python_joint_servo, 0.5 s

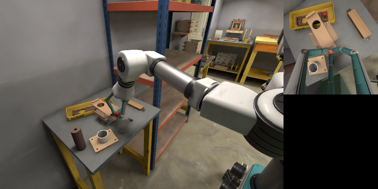R joints 78 -11 86 109 113 73 -48, 488 -640 74, 3 -39 -92, -65 69 -32, 13, tips 0 -14 199, 11 6 199, -12 7 199. Torso joints 257. Base. Camera 724 -187 476, -56 -65 -51, -76 65 0
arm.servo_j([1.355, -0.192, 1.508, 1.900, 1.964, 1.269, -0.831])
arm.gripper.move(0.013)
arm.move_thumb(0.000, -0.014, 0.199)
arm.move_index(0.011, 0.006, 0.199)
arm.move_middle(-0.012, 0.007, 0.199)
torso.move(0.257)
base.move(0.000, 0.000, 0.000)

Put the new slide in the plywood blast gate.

arm.servo_j([1.398, -0.129, 1.515, 1.845, 1.908, 1.348, -0.843])
arm.gripper.move(0.000)
arm.move_thumb(0.000, 0.002, 0.193)
arm.move_index(-0.009, -0.007, 0.189)
arm.move_middle(0.008, -0.005, 0.190)
